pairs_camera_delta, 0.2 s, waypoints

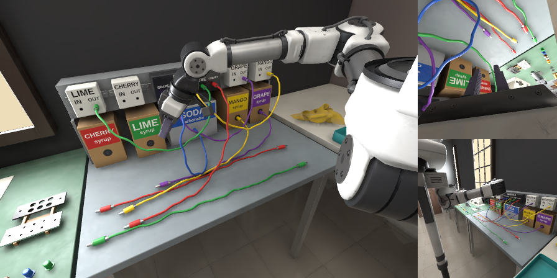R -128 -25 566, -44 70 56, -19 54 -82, 28. Base. Camera 499, -5 -84 -54

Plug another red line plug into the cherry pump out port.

position x=-74 y=+161 z=-40 rotation rx=-1.4 ry=-18.0 rz=-16.9 | base forward=+0 left=+0 turn_left=+0.0
